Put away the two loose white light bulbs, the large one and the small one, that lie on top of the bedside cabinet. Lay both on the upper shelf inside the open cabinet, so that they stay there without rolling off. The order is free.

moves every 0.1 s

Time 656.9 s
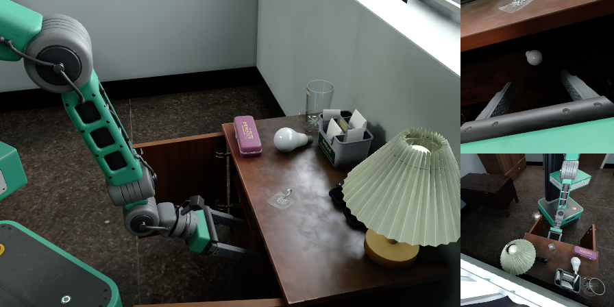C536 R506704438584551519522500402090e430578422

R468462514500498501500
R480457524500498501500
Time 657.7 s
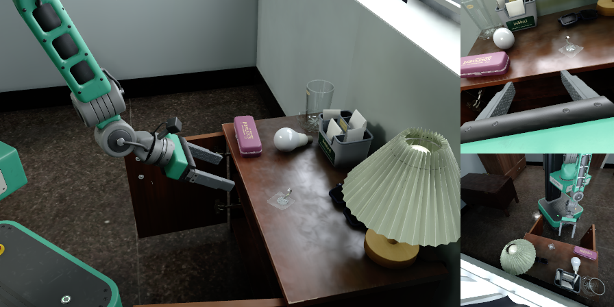C536 R495669461580555524529500404090e413544434

R516467541499497502500
R527478540500498502500
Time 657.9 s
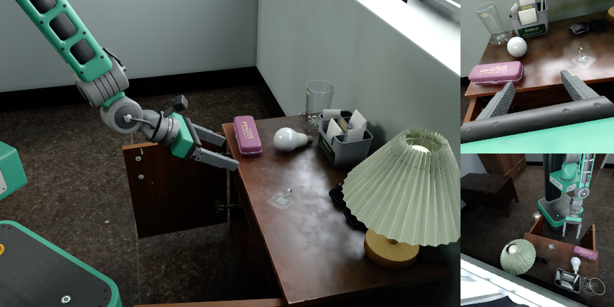C536 R497663467579556525531500405090e411539435

R535488537500498501500
R539498533500499501500
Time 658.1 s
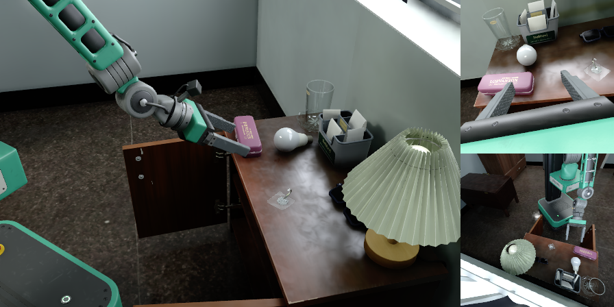C536 R503659475578557526532500405090e412540437

R537502527
R531504521
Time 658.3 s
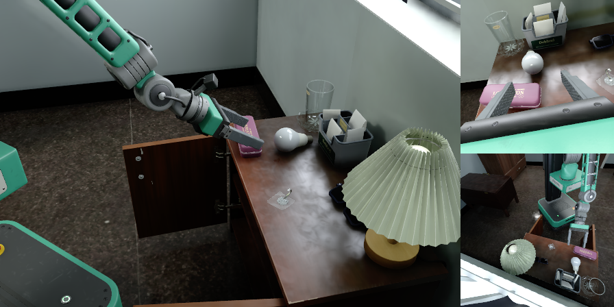C536 R513659483578557527532500405090e415544439

R523503515
R512502508
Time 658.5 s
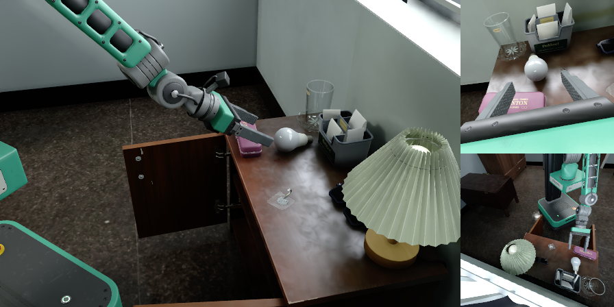C536 R518660486577557527532500405090e417547440

hold
hold
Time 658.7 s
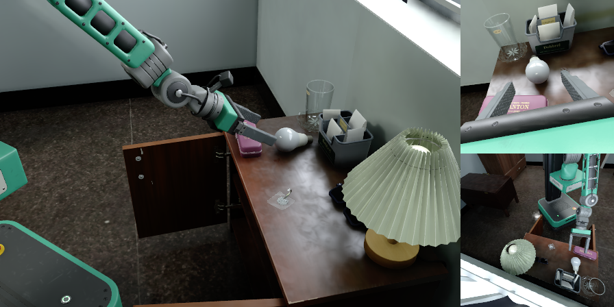C536 R519660487578557527532500405090e418548440

hold
hold
R507505502
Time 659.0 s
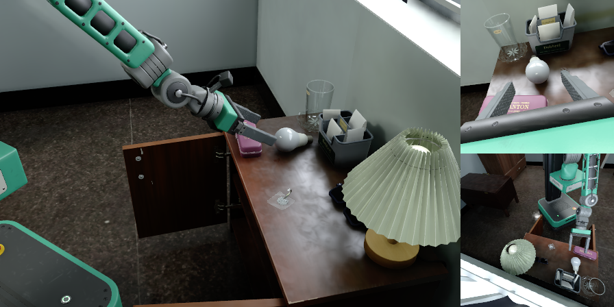C536 R519660487578557527532500405090e418548440

R515511505
R523517508
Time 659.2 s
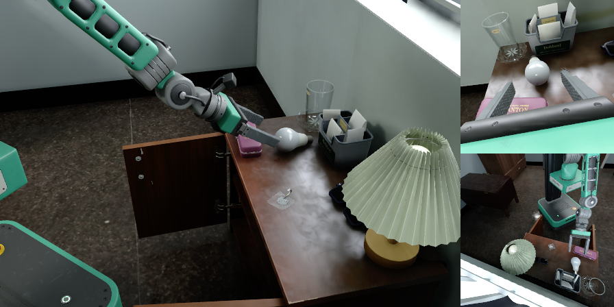C536 R522663488577557527532500405090e419551441

R527518509
R526520509
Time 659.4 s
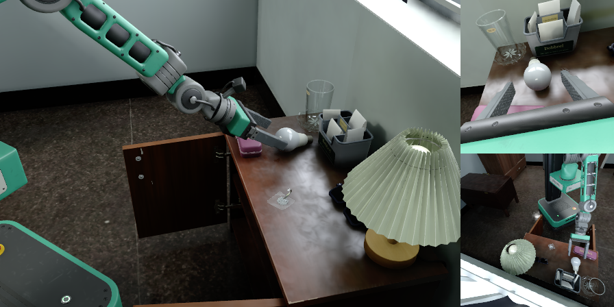C536 R526665489578557527532500405090e423557442

R523517508500500500478
R518513506
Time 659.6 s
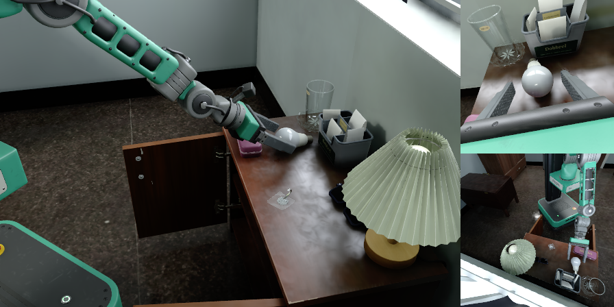C536 R532669491577557527532500405090e425563443

R513508504
R506504502
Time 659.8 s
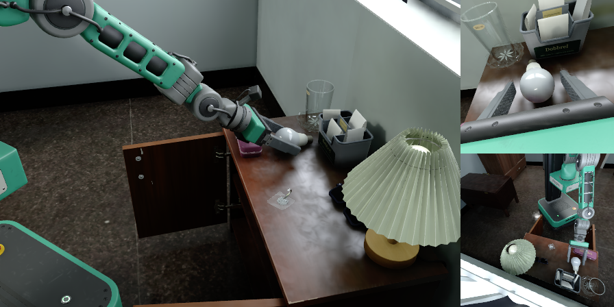C536 R535672492577558526532500405087e426567443

hold
hold
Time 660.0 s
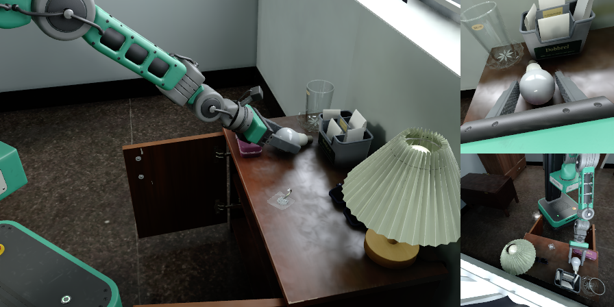C536 R536672493577557527532500405068e427567443

R500500500500500500489
hold
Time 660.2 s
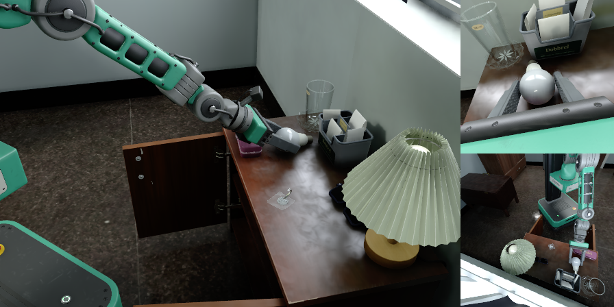C536 R536672493577557527532500405064e427567443

hold
hold
R500500500500500500496
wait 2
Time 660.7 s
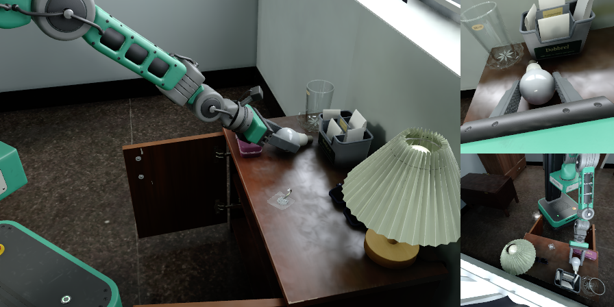C536 R536672493577557527532500405061e427567443

R497490500
R493479499
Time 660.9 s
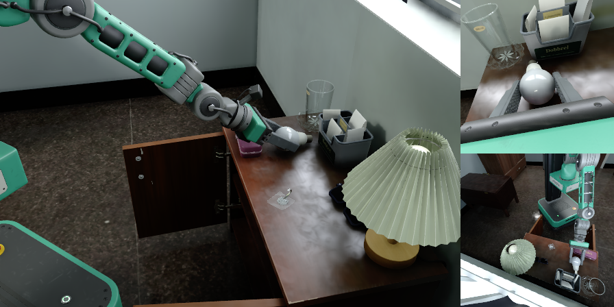C536 R535670493578557527532500405061e426566443

R487467497
R480464494
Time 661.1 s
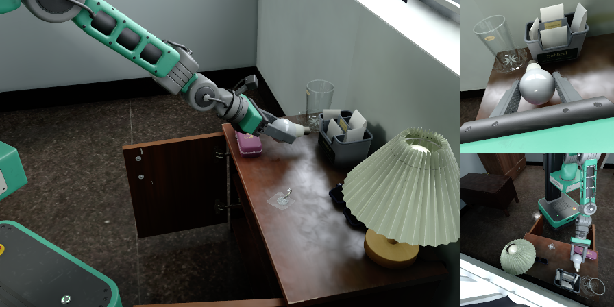C536 R532663492578557527532500405061e424560442

R469469490500501500500
R458480485499502501500
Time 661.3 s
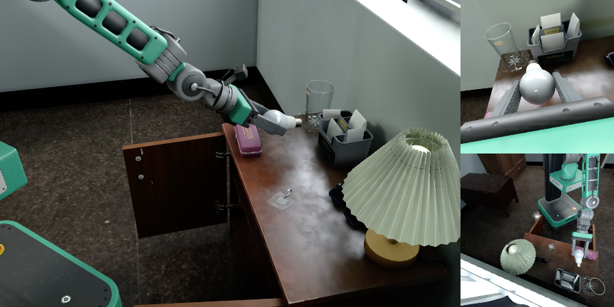C536 R525657489578557526532500405061e420551441

R451492482499502501500
R449497481499502501500
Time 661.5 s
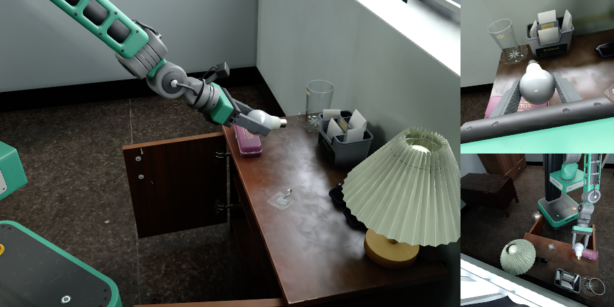C536 R517656487578558525531500405061e415544440

R448501481500503501500
R448501481500503501500
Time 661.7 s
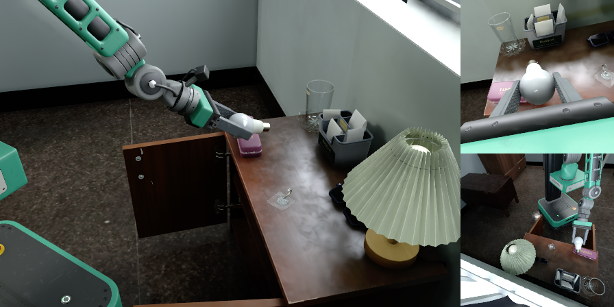C536 R504656482578558524529500404061e410539439

R448503480499502501500
R450507480499502501500
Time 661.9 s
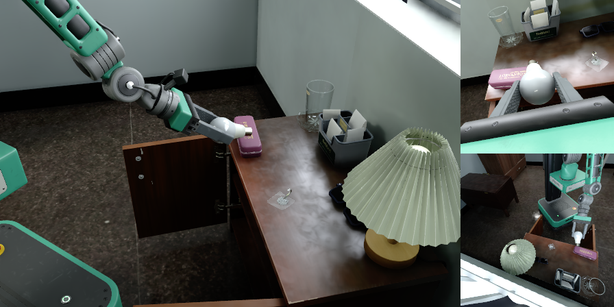C536 R493656478577559522528500404061e405536439

R456518480500503501500
R462530481500503501500
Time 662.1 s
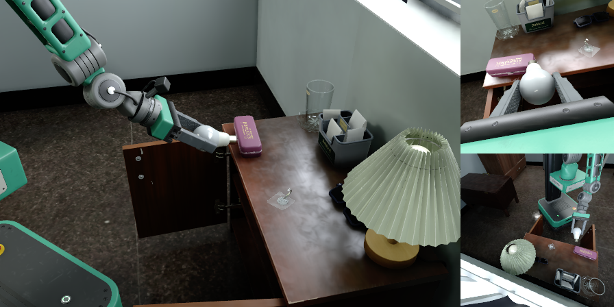C536 R484661474577560521525500403061e401535440

R476542484499502501500
R489549488499502501500
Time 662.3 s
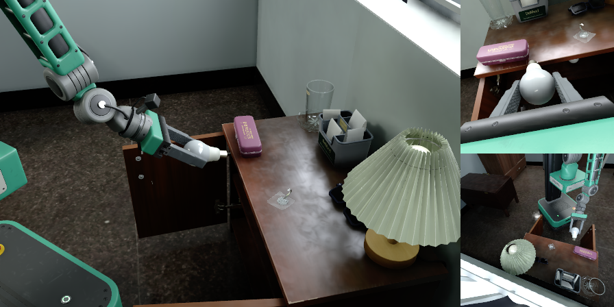C536 R480667471577560520525500403061e401540443

R498553491
R501553493500501500500
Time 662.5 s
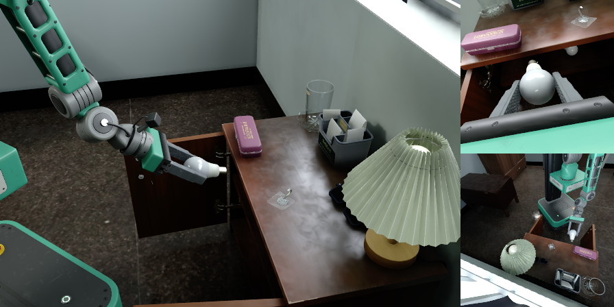C536 R480681469577561518523500403061e404550447

R503551493500501500500
R503546494500501501500
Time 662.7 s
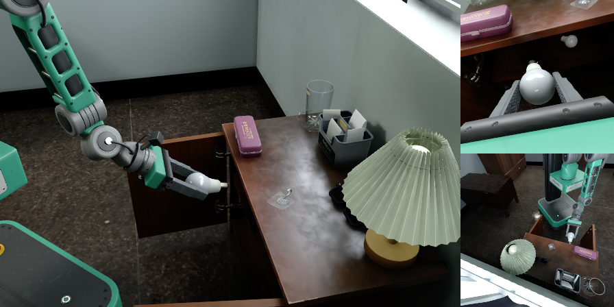C536 R481691467577561517522499403061e407560449

R503535496500501501500
R502526497
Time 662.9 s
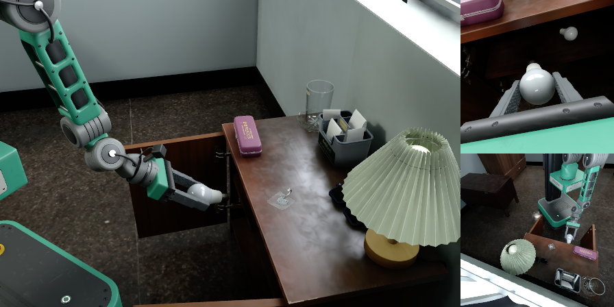C536 R481698467577561517522500402061e409567450

R501514498
hold
